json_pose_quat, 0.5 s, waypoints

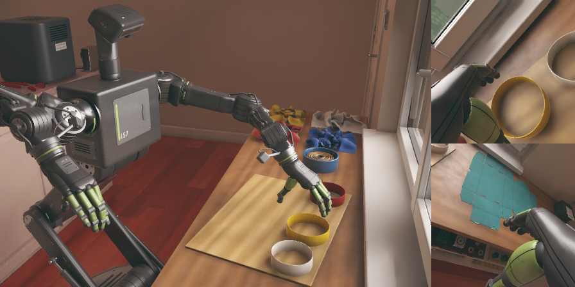R 301 -412 235, 0 0 -100, 100 0 0, 96, tips 15 -12 123, 21 106 124, 4 106 125, -13 107 122, -28 104 102. L 632 81 91, 1 0 -100, -100 7 -1, 96, tips 16 21 118, 21 -115 119, 4 -115 120, -12 -116 116, -27 -110 98. Base. Camera 949 -957 728, -46 80 -38, 87 50 -1
{"right": {"position": [0.301, -0.412, 0.235], "rotation": [0.001, -0.707, -0.707, 0.000], "gripper": 0.096, "thumb": [0.015, -0.012, 0.123], "index": [0.021, 0.106, 0.124], "middle": [0.004, 0.106, 0.125], "ring": [-0.013, 0.107, 0.122], "little": [-0.028, 0.104, 0.102]}, "left": {"position": [0.632, 0.081, 0.091], "rotation": [0.003, -0.681, 0.732, -0.005], "gripper": 0.096, "thumb": [0.016, 0.021, 0.118], "index": [0.021, -0.115, 0.119], "middle": [0.004, -0.115, 0.120], "ring": [-0.012, -0.116, 0.116], "little": [-0.027, -0.110, 0.098]}, "base": [0.000, 0.000, 0.000]}

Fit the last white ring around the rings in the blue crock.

{"left": {"position": [0.659, -0.064, 0.073], "rotation": [0.000, -0.616, 0.787, -0.007], "little": [-0.028, -0.113, 0.096]}}
